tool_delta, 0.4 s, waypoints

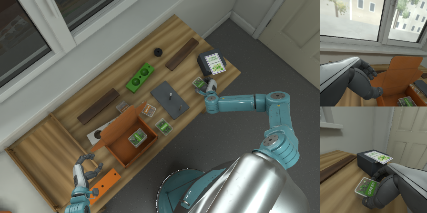R 277 1292 553, -42 81 41, 70 0 71, 50, tips 15 13 124, 21 78 125, 4 79 125. L -216 1081 118, 50 64 58, 75 0 -66, 34, tips 15 -22 124, 21 -71 125, 4 -71 125. Base. Camera 1319, 4 95 31, 100 -4 0

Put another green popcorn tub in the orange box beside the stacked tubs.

R537489449507499491486t501512499i500491499m500496499 L500500500500500500501t500500500i500500500m500500500 B500500500
